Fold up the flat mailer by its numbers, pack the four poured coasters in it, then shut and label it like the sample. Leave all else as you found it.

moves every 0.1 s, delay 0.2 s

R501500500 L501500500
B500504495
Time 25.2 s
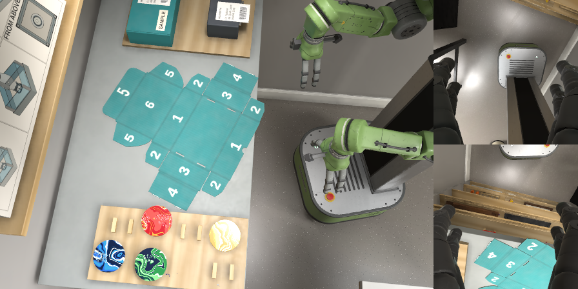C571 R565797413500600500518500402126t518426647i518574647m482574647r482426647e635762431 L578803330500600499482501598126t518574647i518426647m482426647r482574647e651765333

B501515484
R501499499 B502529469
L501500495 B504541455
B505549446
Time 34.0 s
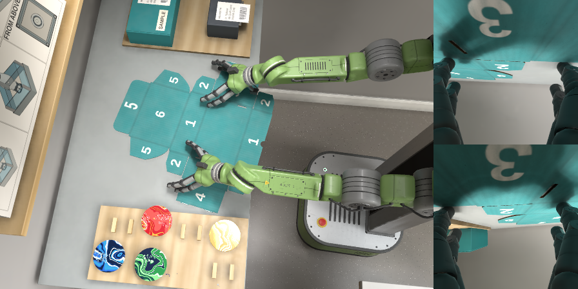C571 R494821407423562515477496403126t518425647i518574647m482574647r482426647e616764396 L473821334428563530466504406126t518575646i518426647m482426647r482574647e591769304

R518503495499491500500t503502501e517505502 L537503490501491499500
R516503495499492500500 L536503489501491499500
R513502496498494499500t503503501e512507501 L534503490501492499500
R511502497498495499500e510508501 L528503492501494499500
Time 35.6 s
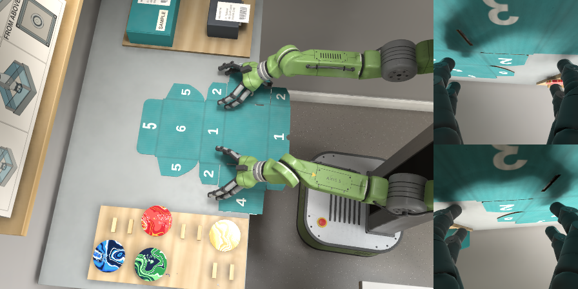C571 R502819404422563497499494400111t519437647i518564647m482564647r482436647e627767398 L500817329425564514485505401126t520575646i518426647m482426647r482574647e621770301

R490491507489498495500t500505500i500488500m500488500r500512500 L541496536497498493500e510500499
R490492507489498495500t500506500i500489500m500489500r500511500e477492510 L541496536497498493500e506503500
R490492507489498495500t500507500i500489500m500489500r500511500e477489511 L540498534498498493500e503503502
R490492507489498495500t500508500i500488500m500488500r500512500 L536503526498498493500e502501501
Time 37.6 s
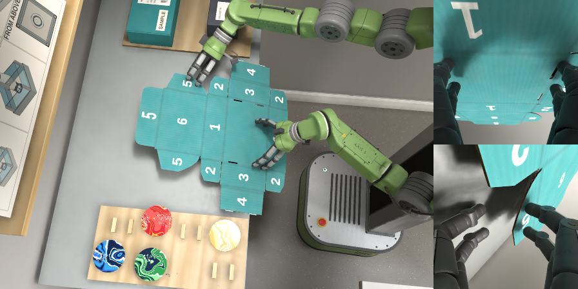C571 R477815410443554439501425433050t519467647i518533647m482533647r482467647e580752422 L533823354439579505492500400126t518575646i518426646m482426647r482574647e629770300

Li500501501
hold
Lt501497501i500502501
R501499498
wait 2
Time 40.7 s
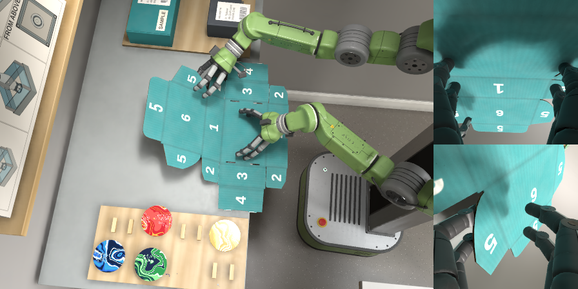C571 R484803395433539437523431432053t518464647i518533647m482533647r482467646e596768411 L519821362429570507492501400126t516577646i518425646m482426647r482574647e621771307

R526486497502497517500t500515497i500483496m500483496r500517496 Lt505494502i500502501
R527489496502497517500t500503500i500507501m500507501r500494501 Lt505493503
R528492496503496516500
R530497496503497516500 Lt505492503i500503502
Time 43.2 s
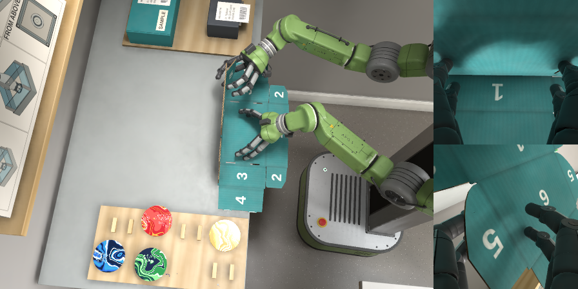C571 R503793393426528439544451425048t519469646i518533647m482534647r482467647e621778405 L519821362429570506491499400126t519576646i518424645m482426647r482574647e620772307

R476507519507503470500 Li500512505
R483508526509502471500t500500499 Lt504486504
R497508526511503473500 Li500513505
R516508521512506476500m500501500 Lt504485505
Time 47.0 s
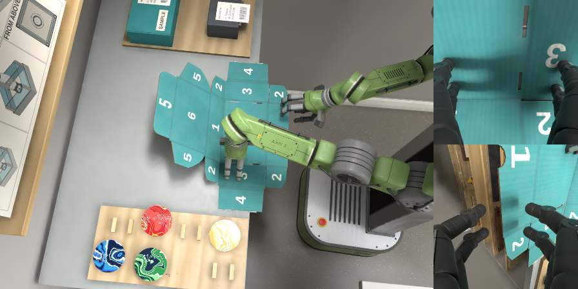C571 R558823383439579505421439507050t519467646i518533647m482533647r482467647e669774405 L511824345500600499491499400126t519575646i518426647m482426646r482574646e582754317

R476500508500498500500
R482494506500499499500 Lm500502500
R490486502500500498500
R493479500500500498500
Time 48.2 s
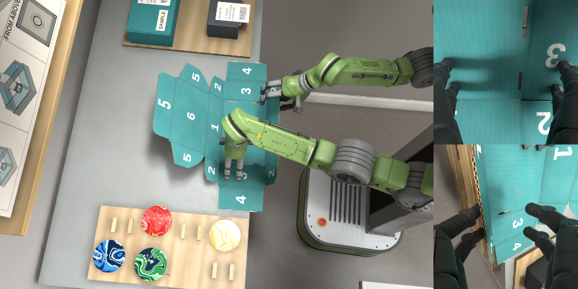C571 R540809387445583504417445505053t519465647i518533647m482533647r482464647e647775397 L511824345499600499492499400126t519575647i518425646m482426646r482574647e582754317

R473504501t500508498r500505499 Lt499496501
R475508501500500498500r500505499
R479510501500500498500 Lt499495501m500503502
R485508500r500505500
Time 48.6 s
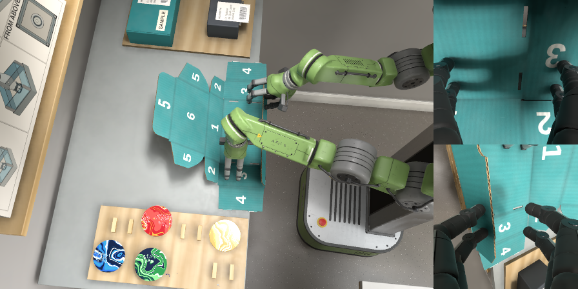C571 R529808388448585503415448506050t518467646i518533647m482533647r482466646e635774395 L511824345499600499492499400126t519574647i518425646m482426646r482574646e582754317

Rt500501500 Li500503502
R497503499500500500500t500500501
R497503499t500499501 Li500504502
Rt500498501r500505500
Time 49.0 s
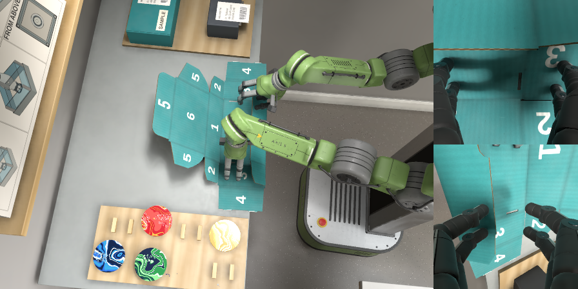C571 R524811388450587503413450505046t518471645i518533647m482533647r482466646e629773394 L511824344499600499492499400126t519574646i518425646m482425647r482574646e582754317

Rt500497501r500506500 Lt498495502m500504501
R504500499500500501500 Li500504501
R513495498500500502500t500496501
R526493500500500504500t500498500 Lt498495503r500496502
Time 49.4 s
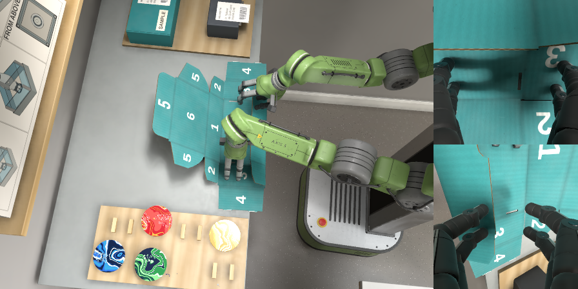C571 R524811388451587503413450505047t518471646i518533647m482533647r482466647e628773394 L511824345499600500492499400126t518574646i518425647m482425647r482574646e582754317

R538496503500500505500 Lm500504502
R537503514500500502500r500501500 Lt498494503r500495502
R528509528500499497500r500499500 Li500504502m500504502
R516512532500498494500r500496500 Lt499494502
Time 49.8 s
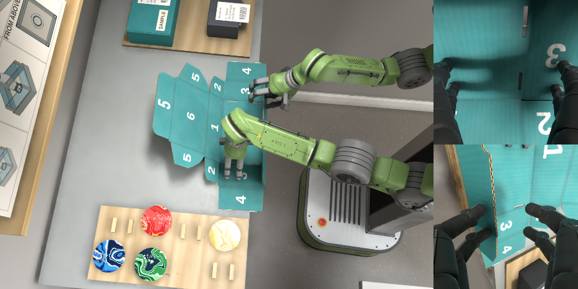C571 R534808388446584503416446505050t518467647i518533647m482533647r482471646e642774396 L511824345499600499492499400126t518575647i518426646m482426646r482575646e582754317

R507510528500498494500
R497503517500493495500
R487496506501486497500r500498500 Li500505502
R483493499501481500500 Lm500505502
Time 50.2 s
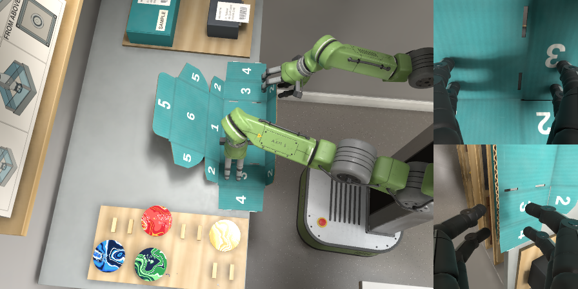C571 R543812401451587501413451503050t518467647i518533647m482533647r482469646e648774396 L511824345499600499492499400126t518574647i518425646m482426647r482574647e582754317

R485495496500478501500
R488496495500476501500
R488496494499476501500r500501500
R489496492499476502500 Lt499494502
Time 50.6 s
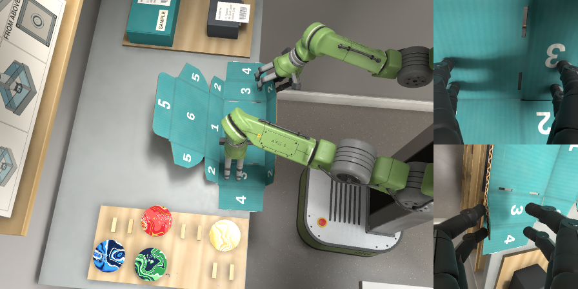C571 R538810401454588489414452480050t518467647i518533647m482533647r482466646e640773397 L511824345499600499492499400126t518574647i518425646m482426647r482574647e582754317

R491496492498476503500r500503500 Lt499494502
R493497491498476502500 Lt499494502i500505502
R494497490498476502500 Lt499493502
R495496490497476503500r500503500 Lt499493502
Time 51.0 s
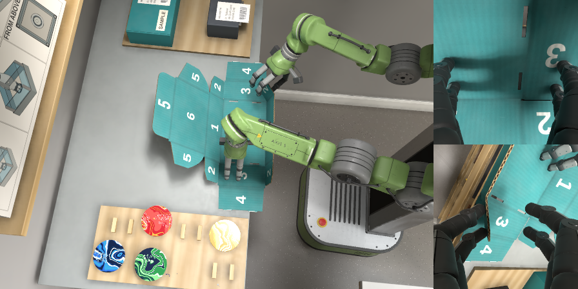C571 R534808398458586471429449451051t518466647i518533647m482533647r482465647e632772399 L511824345499600499492499400126t518574647i518426646m482426647r482574647e582754317

R497496489496476503500 Lt499493502
R499497489496477502500t500503499 Lt499493502i500506502
R501497489496477502500t500504499r500501500 Lm500505501
R502497488495477502500t500506499r500499500
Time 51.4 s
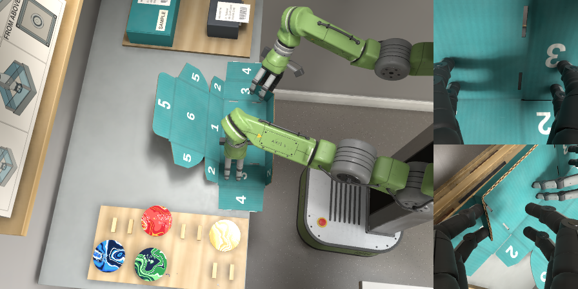C571 R533806394469583454454444431053t518464647i518533647m482533647r482467647e624771402 L511824345499600499492499400126t518574646i518426646m482426647r482574647e582754317

R503498488494477501500t500507499 Lm500505501
R504498488493477501500t501508499
R504499488493477500500t501508499 Lm500505502
R504500489494478500500t500507499
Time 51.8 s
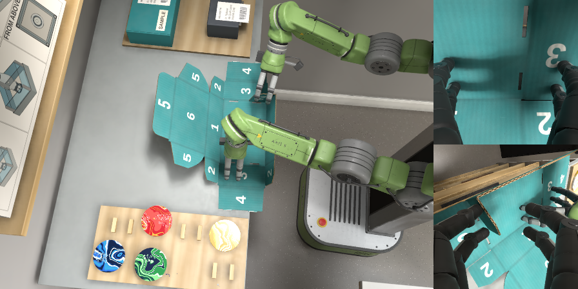C571 R535805389485579440482438424054t518463647i518533647m482533647r482468647e616767404 L511824345499600500492499400126t518575646i518426646m482426646r482575646e582754317

R504501491494480499500 Lt499492502r500494502
R503500494496487499500 Lt499492503
R501500497498495500500t500501500
hold
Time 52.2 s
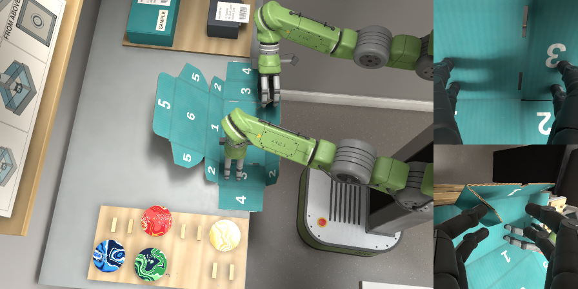C571 R537804385507572431507431428047t518470646i518533647m482533647r482467647e607762407 L511824345499600499492499400126t518575646i518426646m482426646r482574646e582754317

Rt500500501
Rt500499501 Li500507503m500505503
Rt500498501 Lt499492503
hold
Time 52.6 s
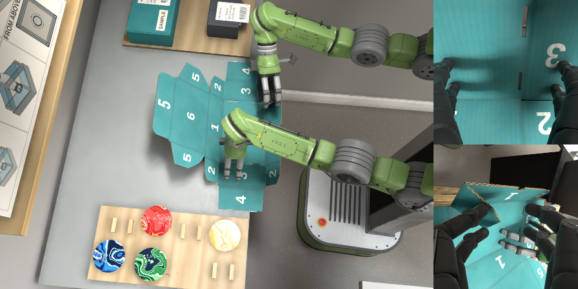C571 R538804384510571430511429430047t518470646i518533647m482533647r482467647e605761407 L511824345499600499492499400126t518574646i518425646m482426646r482574646e582754317

R500502498t500497500
hold
Lr500495503
Rt500498500
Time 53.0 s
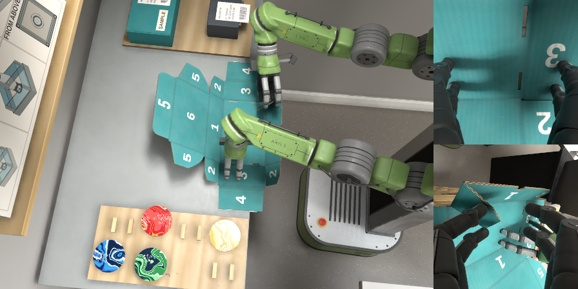C571 R538804384510571430510429430049t518469647i518533647m482533647r482467647e606762407 L511824345499600499492499400126t518574646i518426647m482426647r482574646e582754317

Lt499491503
Lm500505501r500494502
R499500501
R496497508499503501500
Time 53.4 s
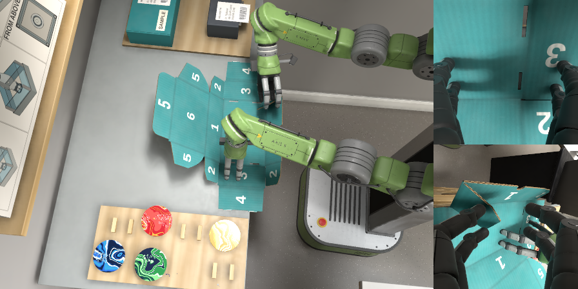C571 R538804384510571430510429430051t518467647i518533647m482533647r482467647e606762407 L511824345499600499492499400126t518574646i518426647m482426647r482574647e582754317

R491494517499508503500
R486492527498511506500t501501500
R481491535497513508500 Li500507503
R476493538498510511500t500501500
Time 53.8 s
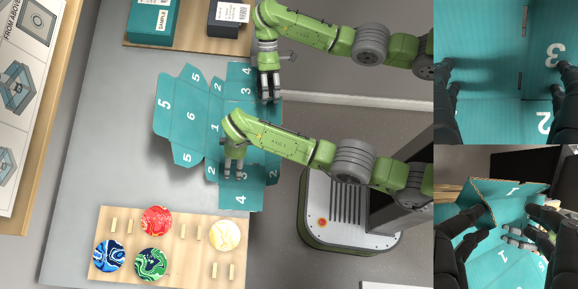C571 R536803388504570429508429430051t518466647i518533647m482533647r482467647e606762408 L511824345499600499492499400126t518574646i518426647m482426646r482574647e582754317

R472497537500506514500
R468502535501503517500 Li500508502r500494501
R465506532501501517500 Lt498492503m500505502
R463513525501500515500
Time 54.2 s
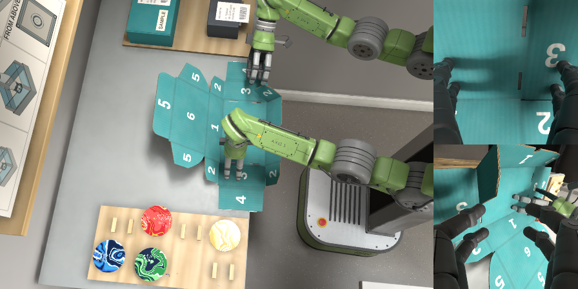C571 R526800404483567428510428431051t519467647i518533647m482533647r482467647e605764415 L511824345499600499492499400126t518574647i518426647m482426646r482574647e582754317

R460520516501501513500 Lr500495502
R460525508501501511500
R461527503501500509500 Lt499491503
R468524493501501507500 Li500507503
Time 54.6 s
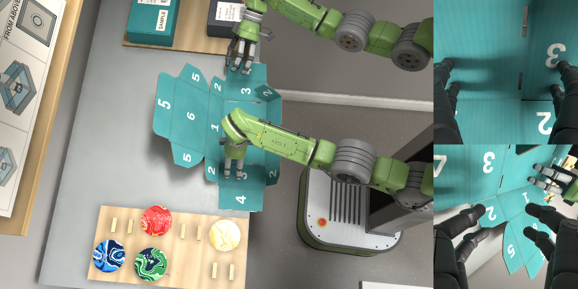C571 R509805415468561428525432431051t519467647i518533647m482533647r482467647e596765423 L511824345499600499492499400126t518574646i518426646m482426646r482573646e582754317

R477517482501501505500
R487509475
R494502474 Lr500496502
R498500475
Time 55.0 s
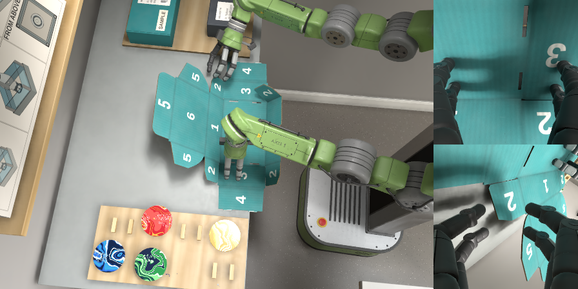C571 R496814413462558427532435431050t519467647i518533647m482533647r482467647e587764424 L511824345499600499492499400126t518574646i518426646m482426646r482573646e582754317

R500499478
R504494486 Lr500496502
R510488494500500498500
R514486495500500496500
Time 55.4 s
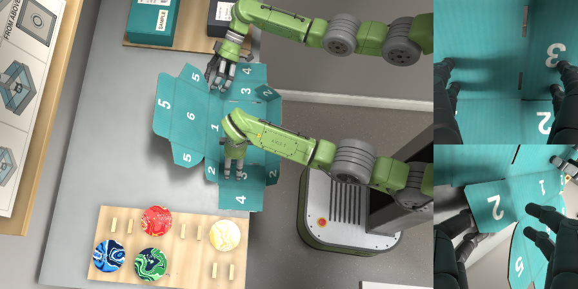C571 R495814403462558428533436431051t519467647i518533647m482533647r482467647e589767419 L511824345499600499492499400126t518574647i518426646m482426646r482573647e582754317

R514486492500500495500 Li500507503
R511487487499500494500 Lt499492503m500504502
R507488483499499494500t500503500
R502491479499499495500 Lr500497501
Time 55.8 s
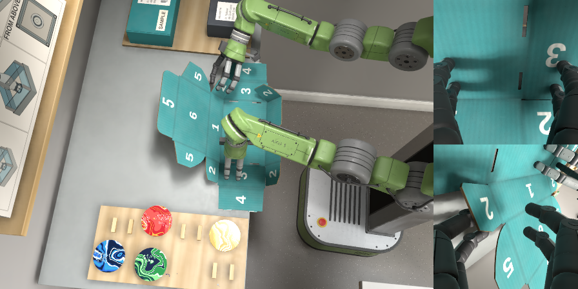C571 R500809400464560429529434430052t518465647i518533647m482533647r482467647e594769416 L511824345499600499492499400126t518574647i518426647m482426647r482574647e582754317

R498495477499500495500t500504499 Lm500504502
R494498478500500495500
R492501480500499496500
R494502487500499497500t500499500r500503500 Li500507503
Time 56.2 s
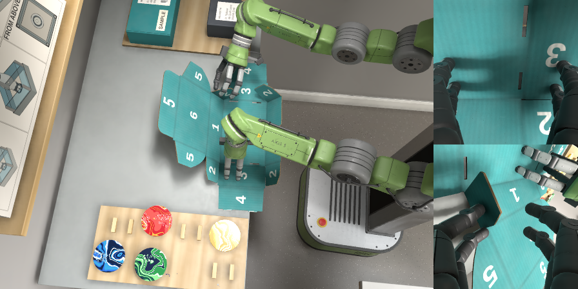C571 R502805392469562428524432431051t518467647i518533647m482533647r482466647e594768413 L511824345499600499492499400126t518574647i518426647m482426647r482574647e582754317

Rr500503500
Rr500503500 Lt499493503
R500501499
R500501499t500497501i500502500m500502500r500500499
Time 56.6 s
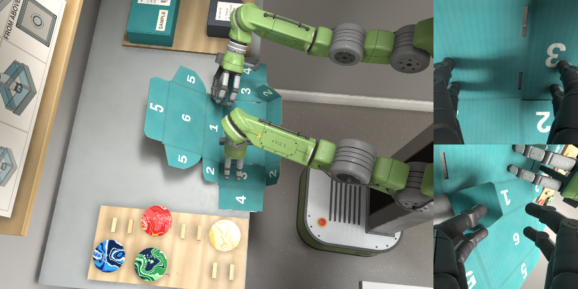C571 R500805387472563428521431431049t518468646i518533647m482533647r482466647e591766411 L511824345499600499492499400126t518574647i518426647m482426647r482573647e582754317

R503498502t500492501i500508500m500508500r500492500 Lt499493502i500507502
R507495506t500487500i500513500m500513500r500484500
R512492510t500483500i500517500m500517500r500477500 Lt499494502m500503501
R516489513501501500500t500482500i500518500m500518500r500472498 Lr500498501
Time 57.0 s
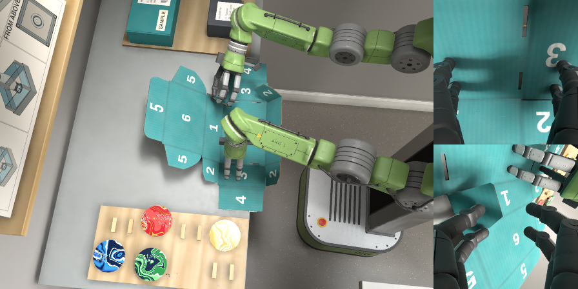C571 R501804387472563428522431431055t518465647i518535647m482535647r482466646e592767411 L511824345500600499492499400126t518574647i518426647m482426647r482574647e582754317

R519487516t500482500i500518500m500519499r500477498
R521486518501500499500t500482499i500518499m500519499r500484499 Li500506502
R522486519501500498500t500485500i500518500m500518500r500489501
R523488519500499496500t500491500
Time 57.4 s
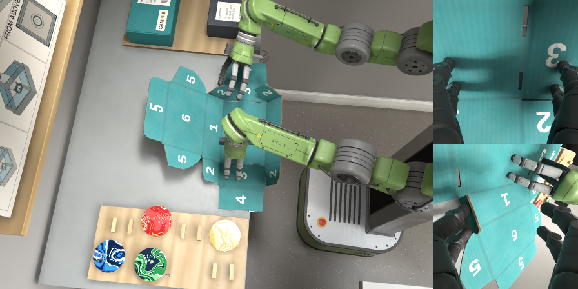C571 R508800393471564429521432430097t518443647i518556647m482556647r482437646e598768412 L511824345499600500492499400126t518574647i518427647m482427647r482574647e582754317

R523490520499498494500t500495500i500506500m500506500 Lt499494502m500503500
R522493521499498493500t500496500
R522496521498498491500t500498500
R521498520498498489500 Lm500502501
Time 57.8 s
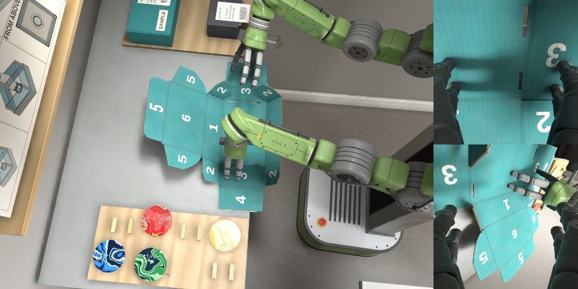C571 R518794402474565429518431430126t519428647i518574647m482574647r482426647e603765415 L511824345499600499492499400126t518574647i518426647m482427647r482574647e582754317

R520499520498498488500
R520500520497497488500
R520502520497497489500
R520506520497498490500 Li500505502
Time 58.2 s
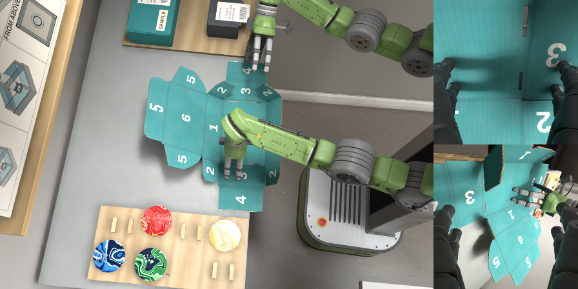C571 R528793412485566427509427432126t519426647i518574647m482574647r482426647e603759419 L511824345500600499492499400126t518574647i518426646m482426646r482574647e582754317

R518514519496498492500
R515521517496498495500
R512527513496499498500
R509529510497500499500 Li500505503
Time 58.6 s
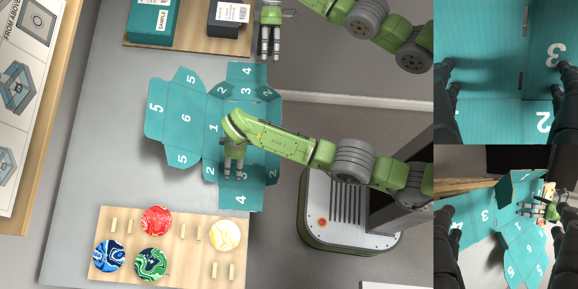C571 R537796421497563422500422437126t519426647i518574647m482574647r482426647e602752425 L511824345499600499492499400126t518574647i518426646m482426646r482574647e582754317

R506528505
R502526501500500500500
R500521497 Li500505502m500502502
R499515496 Lt499495502
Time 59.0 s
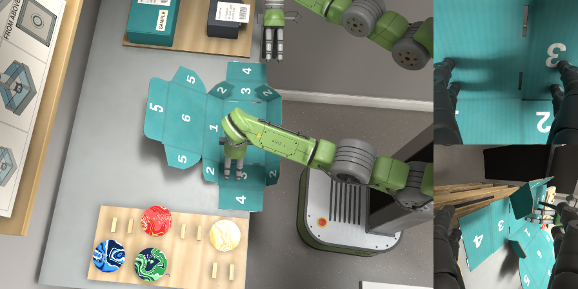C571 R542808426499559419499419441126t519426647i518574647m482574647r482426647e602757429 L511824345500600500492499400126t518574647i518426647m482426646r482574647e582754317

R499508489 Lm500502501
R498503480
R497499474500500500500 Li500505501r500497500
R496497470499500500500
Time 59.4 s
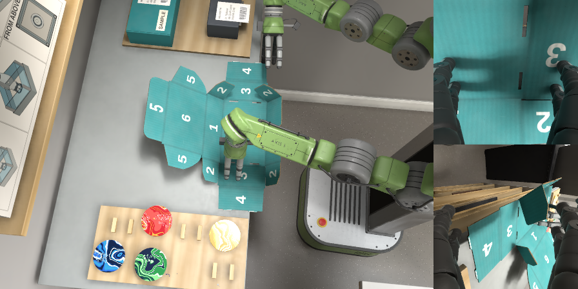C571 R542814423499559419499419441126t519426647i518574647m482574647r482426647e602762428 L511824345499600500492500400126t518574647i518426647m482426647r482574647e582754317

R496493469498500500500 Lm500501501
R496490469497500500500
R496487470497500500500r500503501
R495485472496500500500 Lr500498502
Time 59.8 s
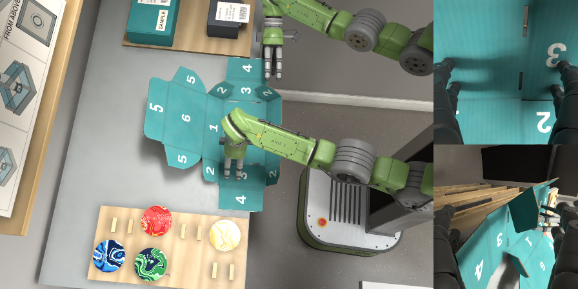C571 R541813412499558419499419442126t519426647i518574647m482574647r482424646e605765421 L511824345500600499492499400126t518575647i518426646m482426647r482574646e582754317

R491482474496499500500 Li500504502m500501500
R488481478497499500500
R488480483
R490478488498500500500
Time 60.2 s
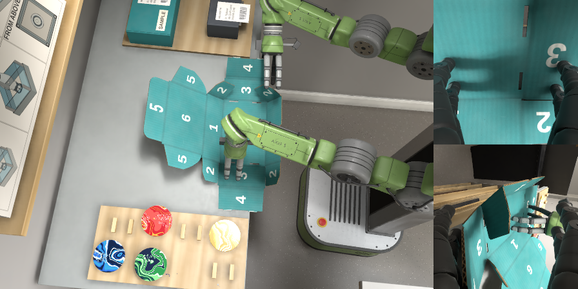C571 R539806400498554416499416446126t519426647i518574647m482574647r482427647e607764416 L511824345499600500492499400126t518575647i518426647m482426647r482574647e582754317

R491474490
R490472489498500500500t500501500r500503501
R491472486496500500500
R492474483493500500500r500504502 Lt499495501
